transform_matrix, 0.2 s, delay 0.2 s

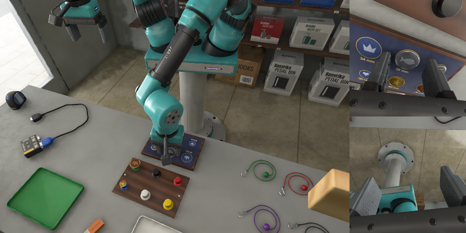R 494 -270 316, 0 0 -100, 0 -100 0, 94. L 695 11 36, -1 0 -100, -1 -100 0, 52. Camera 1085 135 641, -65 -16 -74, -19 98 -5
right matrix: 1.000 0.000 0.000 0.494 0.000 -1.000 0.000 -0.270 0.000 0.000 -1.000 0.316; gripper: 0.094
left matrix: 1.000 -0.007 -0.006 0.695 -0.007 -1.000 0.003 0.011 -0.006 -0.003 -1.000 0.036; gripper: 0.052

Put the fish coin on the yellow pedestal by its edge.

left matrix: 1.000 -0.007 -0.006 0.695 -0.007 -1.000 0.004 0.012 -0.006 -0.004 -1.000 0.024
